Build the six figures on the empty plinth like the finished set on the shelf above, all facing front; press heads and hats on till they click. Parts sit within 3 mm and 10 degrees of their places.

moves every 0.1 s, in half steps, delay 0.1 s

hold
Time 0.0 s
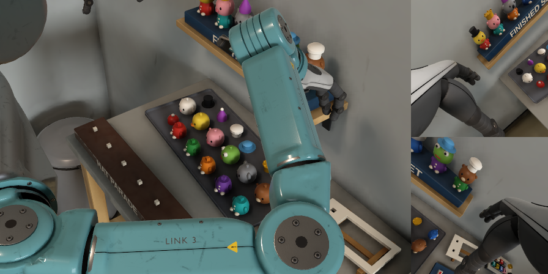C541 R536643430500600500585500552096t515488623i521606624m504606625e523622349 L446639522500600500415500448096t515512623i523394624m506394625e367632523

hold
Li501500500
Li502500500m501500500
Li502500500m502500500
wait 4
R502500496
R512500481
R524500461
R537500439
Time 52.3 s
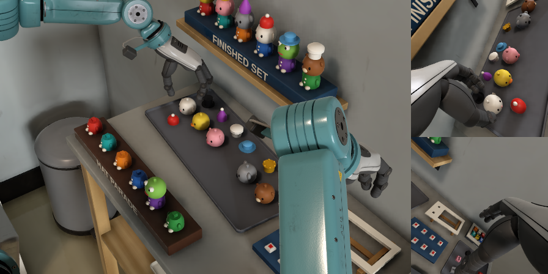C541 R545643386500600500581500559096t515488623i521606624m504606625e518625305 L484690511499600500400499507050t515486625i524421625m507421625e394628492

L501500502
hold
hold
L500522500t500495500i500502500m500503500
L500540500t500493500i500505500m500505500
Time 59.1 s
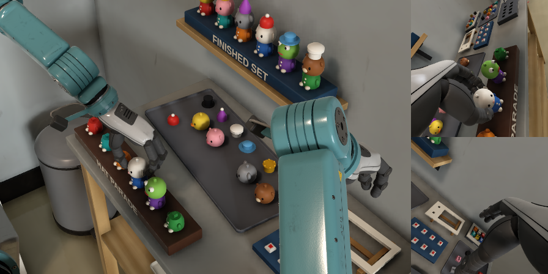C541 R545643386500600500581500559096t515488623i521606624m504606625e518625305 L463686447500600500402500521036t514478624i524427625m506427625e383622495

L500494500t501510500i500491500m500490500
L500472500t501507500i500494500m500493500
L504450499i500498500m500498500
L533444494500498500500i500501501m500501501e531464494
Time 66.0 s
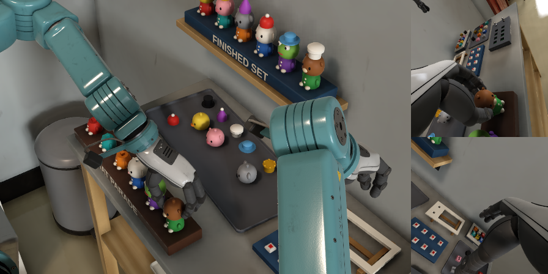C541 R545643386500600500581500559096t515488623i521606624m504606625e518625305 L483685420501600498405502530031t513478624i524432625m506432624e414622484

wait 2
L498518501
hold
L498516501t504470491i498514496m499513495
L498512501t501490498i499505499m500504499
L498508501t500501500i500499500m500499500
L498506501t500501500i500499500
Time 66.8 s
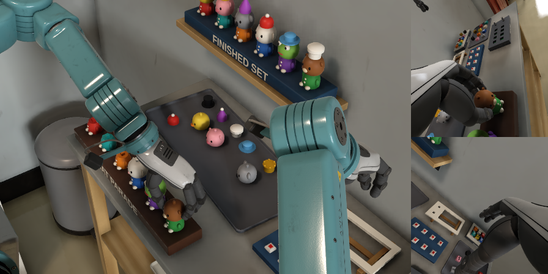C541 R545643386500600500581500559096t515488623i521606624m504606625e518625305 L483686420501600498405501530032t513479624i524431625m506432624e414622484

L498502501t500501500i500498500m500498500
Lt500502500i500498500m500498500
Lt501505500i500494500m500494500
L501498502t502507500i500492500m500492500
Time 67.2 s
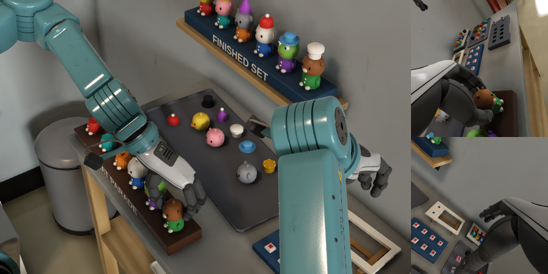C541 R545643386500600500581500559096t515488623i521606624m504606625e518625305 L483686420500600499405501530038t513481624i524428625m506429624e414622484

L501494502t502505500
L499476506t501502501m500496501e496476501
L504460515500502500500
L528466542500504500500
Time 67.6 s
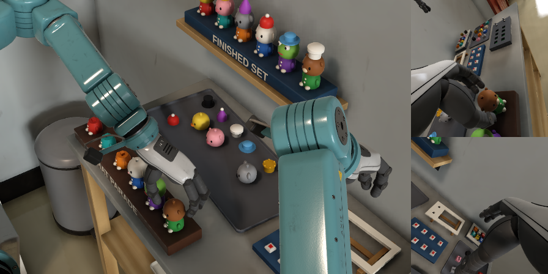C541 R545643386500600500581500559096t515488623i521606624m504606625e518625305 L483684421500600499405501530051t515487624i524421625m506421625e414620484

L554484567500506500500
L569500578500506500500
L571510579503508500500
L572520576503508500500
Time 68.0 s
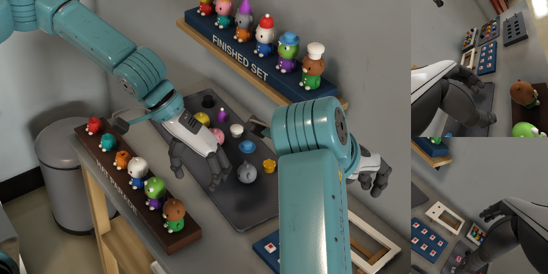C541 R545643386500600500581500559096t515488623i521606624m504606625e518625305 L495680435500600499406500534051t515487625i524421625m506420625e413617484

L572526573502508499500
L573534570502506499500
L570536564502506499500e546540464
L557534550
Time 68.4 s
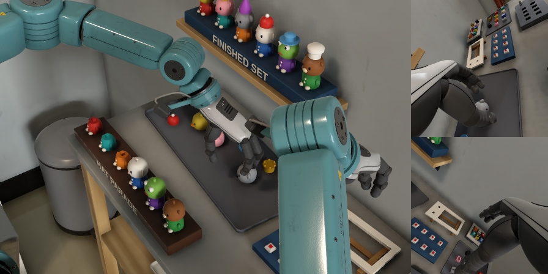C541 R545643386500600500581500559096t515488623i521606624m504606625e518625305 L508685449499600499408500539051t515487625i524421625m506420625e419625480

L543528535
L522516518
L508506507
hold
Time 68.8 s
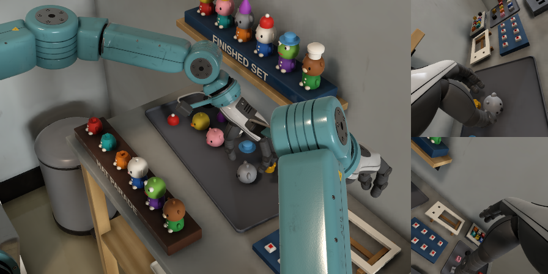C541 R545643386500600500581500559096t515488623i521606624m504606625e518625305 L518691456500600499408500540051t515487625i524421625m506420625e426631474

hold
L499522498t501496500i500502501m500503500
L498540501t501494500i500505501m500505500
L500540500500502500500i500505500m500505500
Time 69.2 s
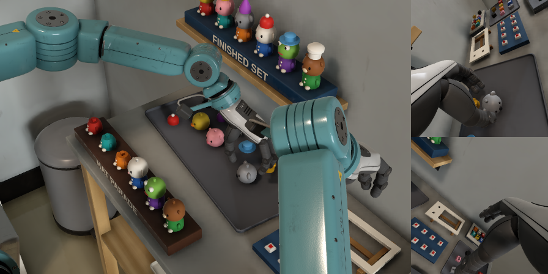C541 R545643386500600500581500559096t515488623i521606624m504606625e518625305 L518694457500600500408500540048t515485625i524422626m506422625e426632473

L500526500t500495500i500506500m500505500
Lt500495500i500506500m500505500
L500504500t500495500i500506500m500505500
Lt500500499i500503500m500505500
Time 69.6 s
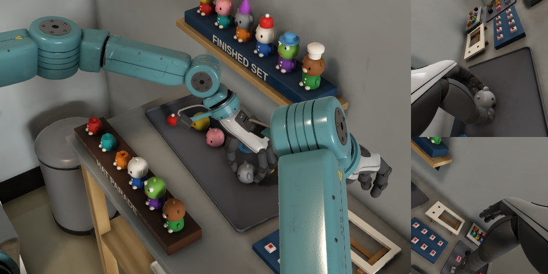C541 R545643386500600500581500559096t515488623i521606624m504606625e518625305 L518698457500600500409500541036t515479625i524429626m506428626e427636472

Lt500491498i499505499m500503499
Lt502475493i498512497m500510496
Lt504461486i498518494m500516493
Lt504460484i498520493m499518492
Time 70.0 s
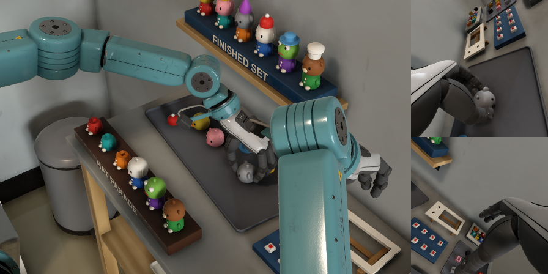C541 R545643386500600500581500559096t515488623i521606624m504606625e518625305 L518698457500600500409500541032t515478624i524430626m506430625e427636472

Lt504460484i497521493m499519492
L500498500
L497496500m500519492
L481482495500498500500
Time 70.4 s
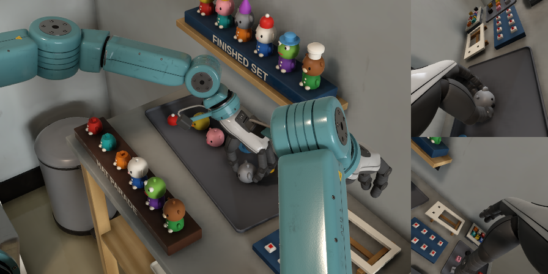C541 R545643386500600500581500559096t515488623i521606624m504606625e518625305 L518698457500600500409500541031t515477624i524431625m505431625e427636472

L457466490500494500500e462458542
L433456492502486499500
L414456494500480500500
L404462497498476501500
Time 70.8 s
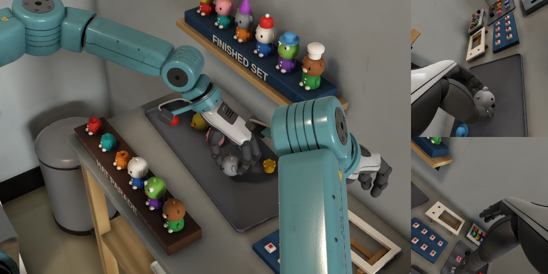C541 R545643386500600500581500559096t515488623i521606624m504606625e518625305 L507691455501600501406500534031t515477624i524431625m506431625e419628480

L400466502498474501500
L398470506498474501500
L399474508500474503500
L399476508500474503500
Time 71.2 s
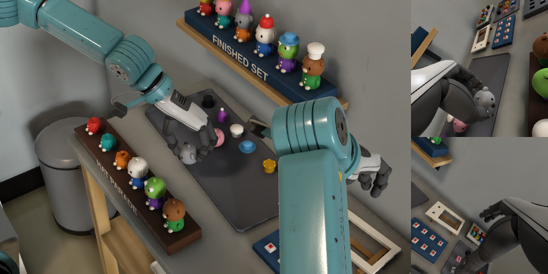C541 R545643386500600500581500559096t515488623i521606624m504606625e518625305 L485684456501600500401501516031t515477624i524431625m506431625e400619490

L399476510498474501500
L401478513498476501500
L405482515501480502500e409492507
L423488515501488502500
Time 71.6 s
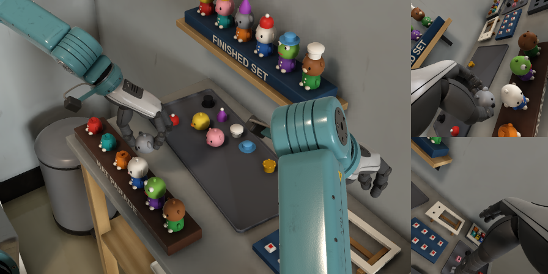C541 R545643386500600500581500559096t515488623i521606624m504606625e518625305 L464679458501600500400501498031t515477624i524431625m506431625e380618495

L444494513
L471498508
hold
hold
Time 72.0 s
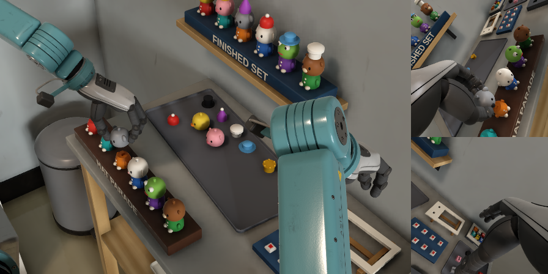C541 R545643386500600500581500559096t515488623i521606624m504606625e518625305 L454678460501600500400501494031t515477624i524431625m506431625e367617495

hold
L500514500
L500528500500498500500
L500532500
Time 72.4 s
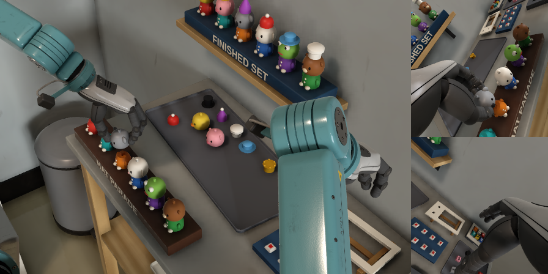C541 R545643386500600500581500559096t515488623i521606624m504606625e518625305 L454680460500600500400500494031t515477624i524431625m506431625e367618495

L500528500
L500522500
L500520500
L500522500
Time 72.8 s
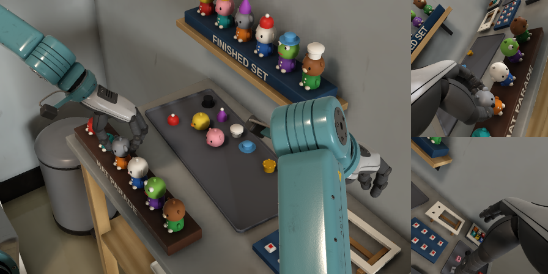C541 R545643386500600500581500559096t515488623i521606624m504606625e518625305 L454684460501600500400501494031t515477624i524431625m506431625e368620495

L500526503
L500526503
hold
hold
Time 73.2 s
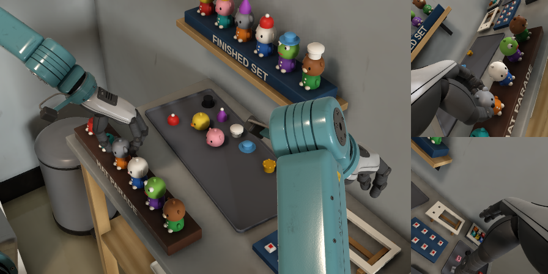C541 R545643385500600500581500559096t515488623i521606624m504606625e518625305 L454685460501600500400501494031t515477624i524432625m506431624e368621495

L500524503
L500526503
hold
L498522501
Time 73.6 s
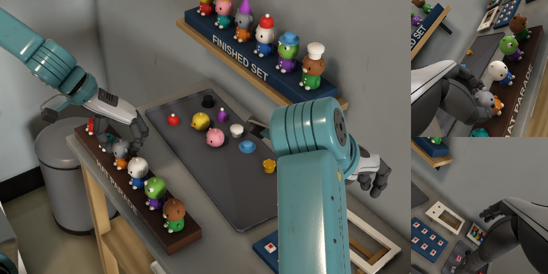C541 R545643386500600500581500559096t515488623i521606624m504606625e518625305 L454686460501600500400501494031t515478624i523432625m506432624e368622495

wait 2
L498516501t502478494i499510497m500509497
L498510501t501500500i500501500m500501500
L498506501t500501500i500499500m500499500
L498504501t500501500i500498500m500499500
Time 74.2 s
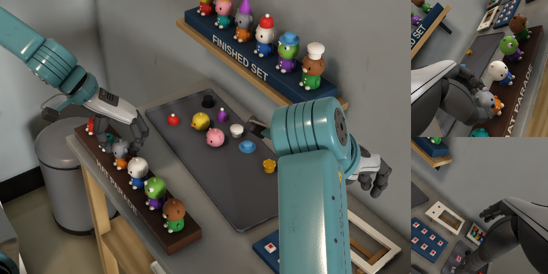C541 R545643386500600500581500559096t515488623i521606624m504606625e518625305 L454686460501600500400501493033t515479624i524432625m506431624e368621495

L497502500t500501500i500498500m500498500
L499500498t500502500i500498500m500497500
L500498500t500508499i499491500m500490500
L500492500t500506500i500491500m500490501
